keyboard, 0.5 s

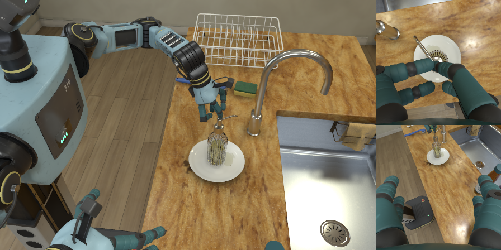R -111 493 257, 36 57 74, 87 8 -48, 112, tips 19 -66 131, 19 66 131, -19 66 131, -19 -66 131. L 95 688 712, 42 90 -11, -28 1 -96, 0, tips 1 -6 130, 19 -13 106, -19 -12 105, -19 13 106. Camera 925, 0 71 70, 100 0 0

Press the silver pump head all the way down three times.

L> d1 r13 w2 z4 thumb 0 5 1
